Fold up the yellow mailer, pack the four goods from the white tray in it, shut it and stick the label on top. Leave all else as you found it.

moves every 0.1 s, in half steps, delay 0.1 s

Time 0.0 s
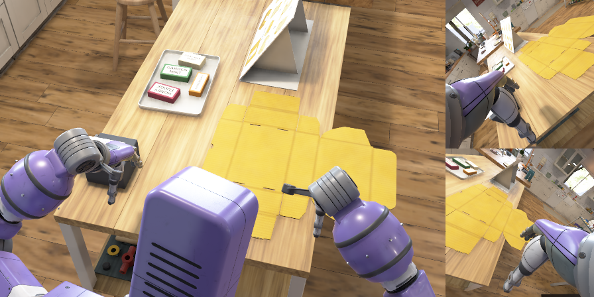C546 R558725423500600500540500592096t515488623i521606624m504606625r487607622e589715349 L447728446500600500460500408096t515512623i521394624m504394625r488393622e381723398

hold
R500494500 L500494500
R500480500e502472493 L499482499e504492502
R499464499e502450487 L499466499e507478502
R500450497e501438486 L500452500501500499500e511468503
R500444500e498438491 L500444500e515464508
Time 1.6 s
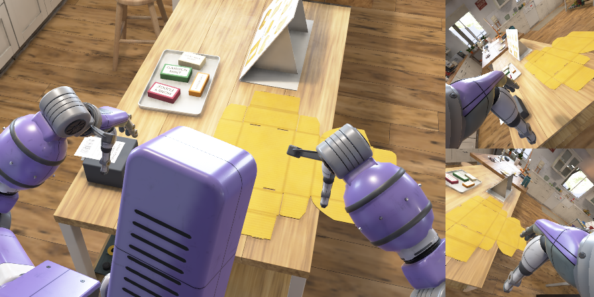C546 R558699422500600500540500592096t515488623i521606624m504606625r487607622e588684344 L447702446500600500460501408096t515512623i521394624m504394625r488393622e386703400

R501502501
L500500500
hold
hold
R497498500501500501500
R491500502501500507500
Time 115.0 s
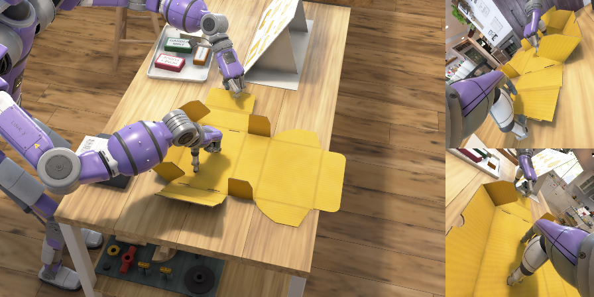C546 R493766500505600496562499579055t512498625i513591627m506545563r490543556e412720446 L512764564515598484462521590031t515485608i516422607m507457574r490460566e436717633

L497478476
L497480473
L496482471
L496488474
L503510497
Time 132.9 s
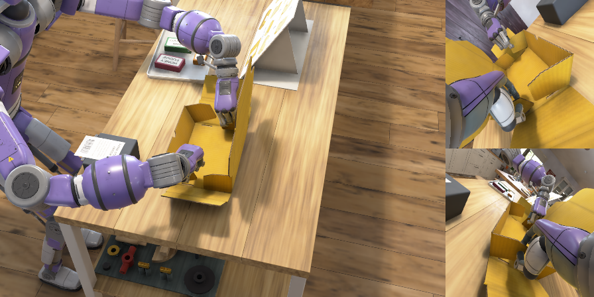C546 R484757477514597520531477592000t517538605i519551609m507545563r490543556e400720435 L509761529522597497517500599000t517464606i519450608m507454560r490457556e452715604

R523526495513492505500
R520524498510494505500
R517526498
R511526498503500500500
R509526498
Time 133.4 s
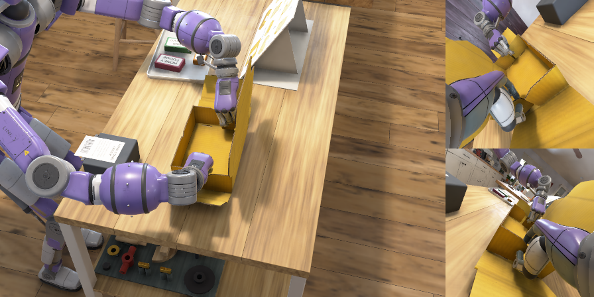C546 R488762477509595529526469591000t519538605i519551609m507545563r490544555e409721443 L509761529522597497517500599000t517464606i520450608m507454560r490457556e452715604

R506528497
R504528496
hold
hold
hold
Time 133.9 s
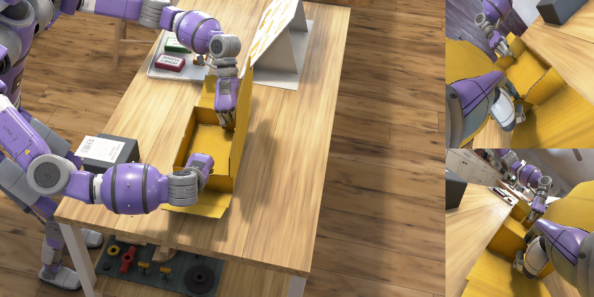C546 R489763477511595529525469592000t519538605i519552609m507545563r490544554e409721443 L509761530522597496516500599000t516464606i519450608m507454560r490457556e452715604

L503516500t502489494i502509494m500500502
L503512500t500499500i500501500m500500501
L503510500t500501500i500499500
L503504500t500502500i500498500
L503482497t500502500i500497500
L503456497t500503500i500497500
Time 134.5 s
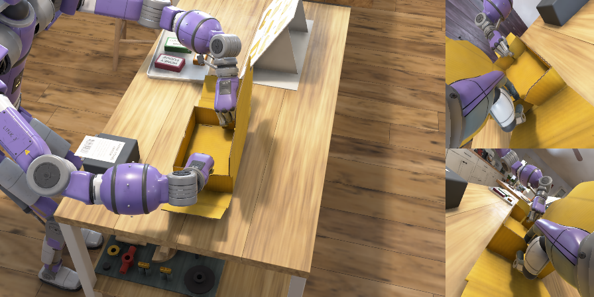C546 R489763477511595529525469592000t519538605i519552609m507545563r490544554e409721443 L509761530521598497517500599000t516465606i519448608m507454560r490457556e452715604

L501438501499498501500t501507500i499489500m500501505r500502504
L498432507499494501500t500508500i498488500m499500507r500503506
L491424519494486503500t501505500m499502509r500502507e498470540
L483418532490478504500t501500500m500500506r500500505e487468563
L478418544488472505500m500501505r500500504
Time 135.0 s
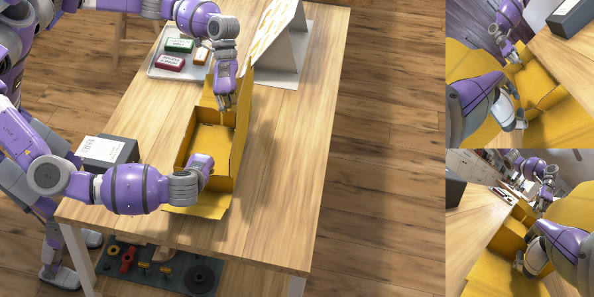C546 R489763477511595529525469592000t519538605i519552609m507545562r490543554e409721443 L507745532521598496511502599013t517474606i518436608m506455568r490460562e453709609

L479418554486470505500m500501504
L485434570480468505500m500500502
L494450592474468504500m500500501
L504470608470468503500m500500501
L509486605470470500500
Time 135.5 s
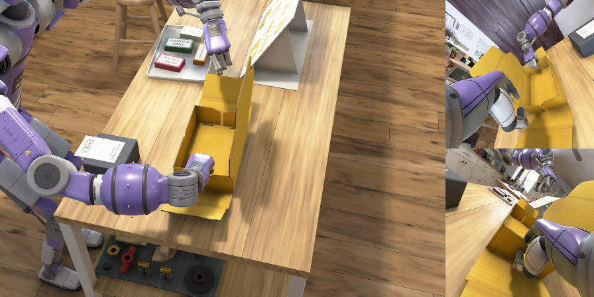C546 R489763477511595529525469592000t519538605i519552609m507545562r490543554e409721443 L502725548520597486484518597012t518472606i517434608m506456573r490460566e443704631

L510496567482482501500
hold
L506504497500500500500
hold
hold
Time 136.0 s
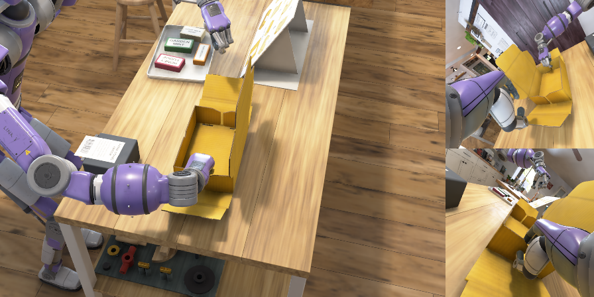C546 R489763477511595529525469592000t519538605i519552609m507545562r490543554e409721443 L503723562523594475471531590011t518472606i517434608m506457574r490460566e433703642

L504502499
L504502499
L504504499
hold
L506504497
hold
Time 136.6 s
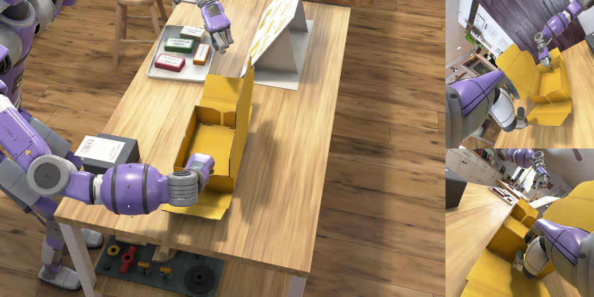C546 R489763477511595529525469592000t519538605i519552609m507545562r490543554e409721443 L503723563523594475471531590011t518472606i517434608m506457574r490460566e433703642

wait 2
Lt500501501i500499502m500500501
Lt500506509i499491511m499499512r500501505
Lt500520517i498477517m498490532r499498526
Lt500532516i502468513m498462546r498471551
Lt499529507i502474503m498441535r498443548
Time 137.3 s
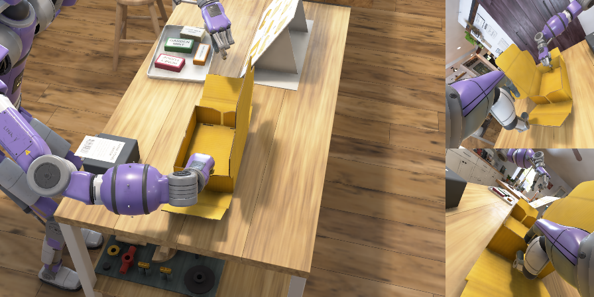C546 R489763477511595529525469592000t519538605i519552609m507545562r490543554e409721443 L503723562523594475471531590037t518486621i515416624m505452599r489461585e433703642

Lt498518500i505486499m500450516r499443526
Lt498509498i503495499r499462503
Lm500491500r500483498
hold
hold
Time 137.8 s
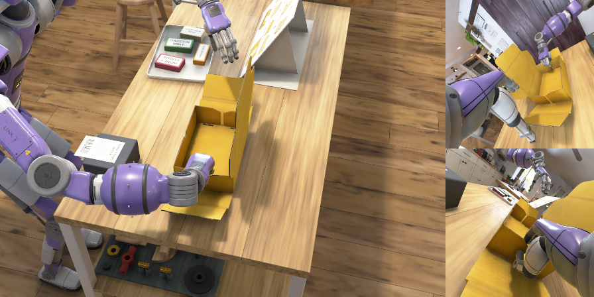C546 R489763477511595529525469592000t519538605i519552609m507545562r490543554e409721443 L503723562523594475471531590096t516511623i520396625m504394626r488395622e433703642

Lt499495501i500505500m500505499r500506500
Lt499490501i500511500m500511499r500511500
Lt500487501m500511500r500511500
Lt500488500i501506499m500512500r500511500
Lt500489500i501507499m500512500r500511500
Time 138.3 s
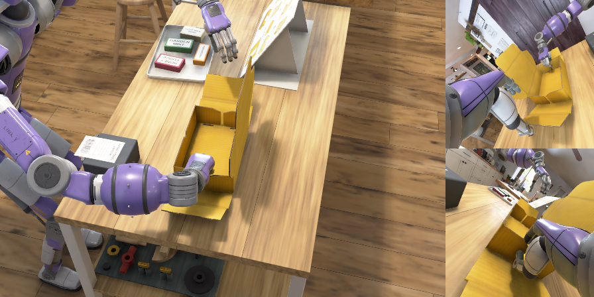C546 R489763477511595529525469592000t519538605i519552609m507545562r490543554e409721443 L503723562523594475471531590078t515500625i520408625m504405625r488405622e433703642

Lt500489500i500512500m500512500r500511500
Lt500495500i500503500m500501500r500505500
Lt501483499i500508500m500503500r500504500
Lt500498500i500503500m500503500
Lt500493499i500507499m500505499
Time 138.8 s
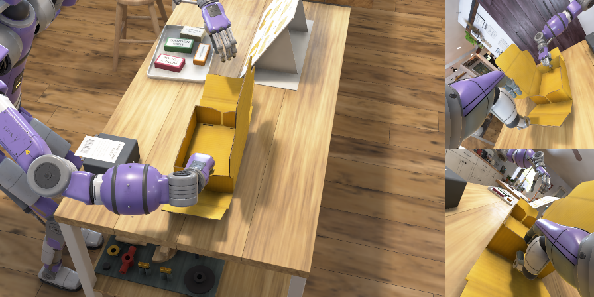C546 R489763477511595529525469592000t519538605i519552609m507545562r490543554e409721443 L503723562523594475471531590050t515482624i521419625m504416625r488418622e433703642

Lt499505500i500499500m500502500
Lt500504500i500499500m500501500
L505514509497500500500
L509534527490500495500
L509550540486500491500e463506528
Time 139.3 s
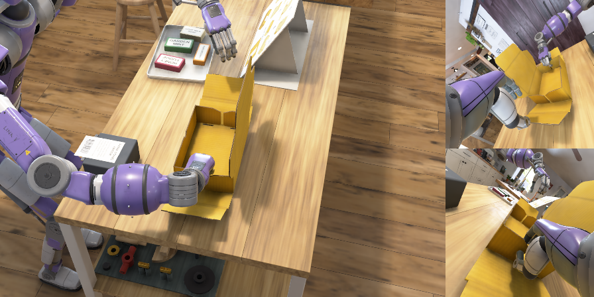C546 R489763477511595529525469592000t519538605i519552609m507545562r490543554e409721443 L503725564524593474471533590051t515486624i521420625m504420625r488419622e432703643

L511556544486500491500
L512558543486500491500
L512556540486500491500
L510556534488500492500
L507558523492500494500
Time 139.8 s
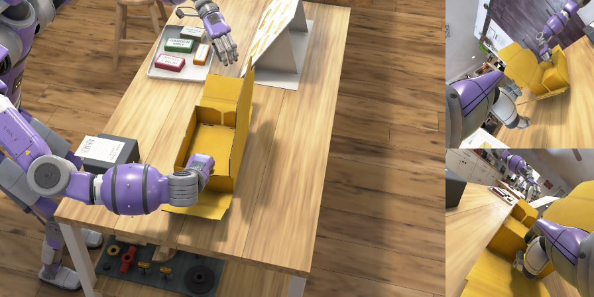C546 R489763477511595529525469592000t519538605i519552609m507545562r490543554e409721443 L506739575532587462475547585052t515486624i521420625m504420625r488419622e423707648

L505558509496500496500
L503560500499500499500
L501552489
L498546480
L497534470
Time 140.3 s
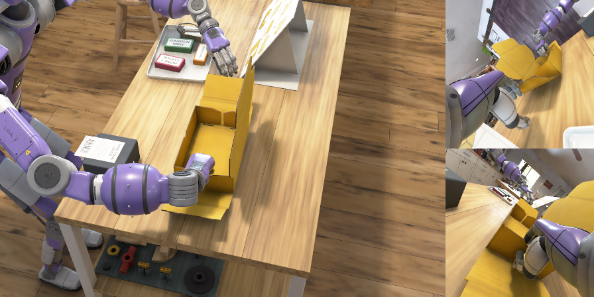C546 R489763477511595529525469592000t519538605i519552609m507545562r490543554e409721443 L506752576534584459476550583052t515486624i521420625m504420625r488419622e421715647

L496524463e508508490
L495504459499502499500e510500493
L495478456496504498500
L494462454496504498500
L494454452494504497500
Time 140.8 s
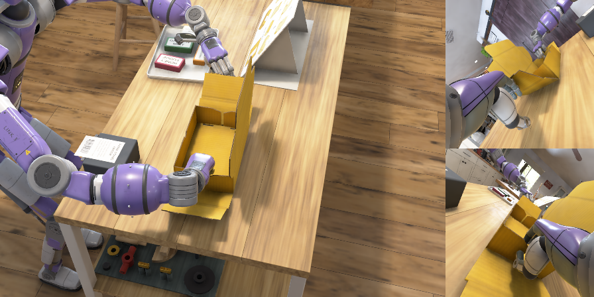C546 R489763477511595529525469592000t519538605i519552609m507545562r490543554e409721443 L504753566534583457478552582051t515486624i521420625m504420625r488419622e422717645

L497458452494506497500
L494464446494508497500
R500526500 L494472443496508496500
L493476439495510494500
L493484439496512496500
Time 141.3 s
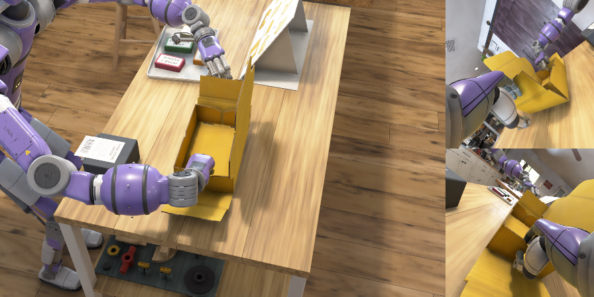C546 R489763476511595529526469591000t519538605i519552609m507545562r490543554e409721443 L502743552534580451485556581051t515486624i521421625m504420625r488419622e427717642

L492492434499512496500e528508472
Re505498506 L493502433500514494500i500498500e528510466
L495514435502516493500i500498501
L497528443507518493500i500497501
L499540452517522492500i501496501
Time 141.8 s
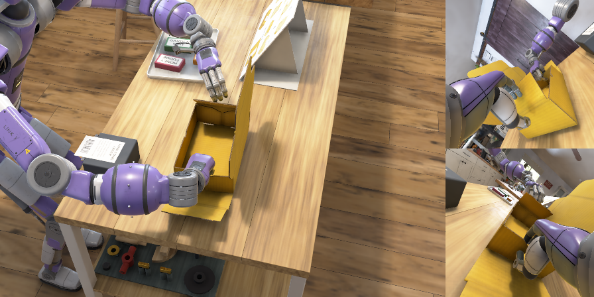C546 R489763477511595529526469591000t519538605i519552609m507545562r490543554e409720443 L499742535532578447498557582050t515487624i520422625m504420625r488419622e433720634

L503546465526520490500i501496500
L507544478532518490500
L509542489536512492500
L514544498537506493500
L522542504537502493500t500499500
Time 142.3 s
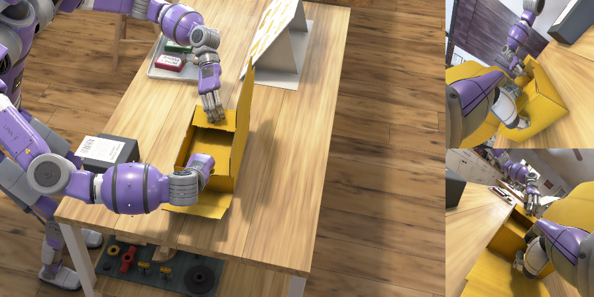C546 R489763477511595529525469592000t519538605i519552609m507545563r490543554e409720443 L500753529532587463516533593054t515487624i521417626m504420625r488419622e441720624

L529538511537500493500i500502500
L526528511529498496500i500503500e522478480
L517516506514498498500i500504500
hold
Li499505500
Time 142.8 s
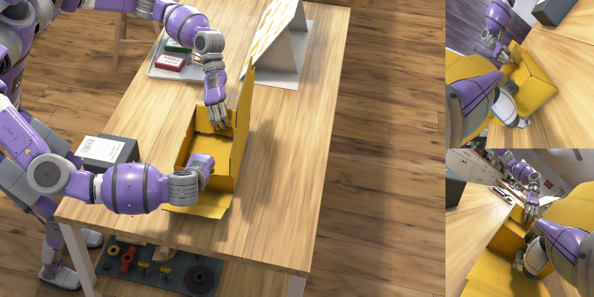C546 R489763477511595529525469592000t519538605i519552609m507545563r490544554e409720443 L504760532535592484517511598053t515487624i522417625m504419625r488419622e447715619

Li499505500
L508506500504502499500t500495500i499500500r500505500
L518512499507502496500
L526518498512504495500r500505500
L526522498513504494500t500496500i500501500r500505500
